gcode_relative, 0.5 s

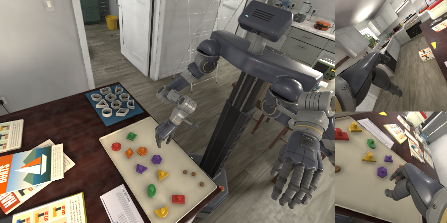R 454 -58 65, 1 -1 -100, 100 -6 1, 18, tips 15 24 124, 15 70 125, 6 43 74, -10 40 66, -21 39 60. L 489 382 410, 40 15 -91, -85 -31 -42, 96, tips 15 12 123, 21 -106 124, 4 -106 125, -13 -107 122, -28 -104 102. Base. Camera 880 356 821, -53 -52 -67, -77 63 12

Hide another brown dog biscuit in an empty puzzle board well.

T1 G91 G1 X-9.7 Y125.5 Z-10.1 A0.0 B-0.6 C3.2 S18.1
T2 G91 G1 X0.0 Y0.3 Z-0.1
